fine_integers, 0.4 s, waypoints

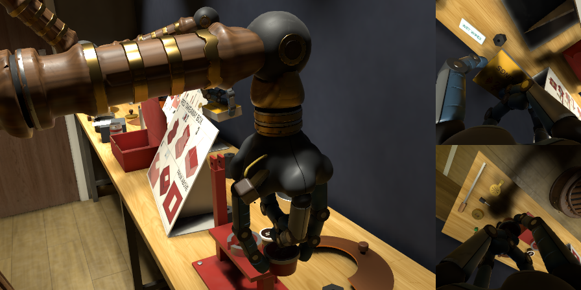R 622 -599 225, 2 -1 -100, -5 100 -1, 0, tips 0 17 153, 31 0 186, 0 -24 112, -31 0 186. L 766 250 220, 11 0 -99, -98 -18 -11, 0, tips 0 -15 157, 72 0 181, 0 25 112, -73 0 181. Base. Camera 423 -1063 566, 23 91 -34, 96 -26 -6
62176,-59883,22495,-837,31189,-156,0,0,1699,15256,3068,2,18622,3,-2405,11202,-3086,7,18624,76636,25043,22014,-23553,19615,-1348,0,0,-1504,15703,7238,-2,18087,0,2495,11170,-7272,-2,18067,0,0,0

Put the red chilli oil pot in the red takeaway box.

62736,-51152,29888,2907,30062,59,0,0,2135,14841,2557,7,18471,4,-2622,11401,-2573,8,18473,72743,16780,29959,-21248,19565,-3624,0,0,-2002,15197,6479,2,18045,0,2597,11379,-6449,1,18026,-4,-1,3
